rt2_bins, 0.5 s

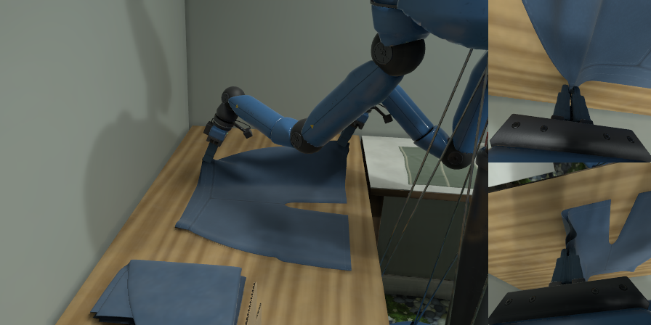R 414 -14 936, 27 27 -92, -71 71 0, 3. L 700 308 860, 28 25 -93, -67 74 0, 8. Base. Camera -633 1175 1546, 73 -55 -40, -60 -80 1

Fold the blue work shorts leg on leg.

0 110 146 142 133 121 127 255 124 133 136 128 128 128 244 128 128 128
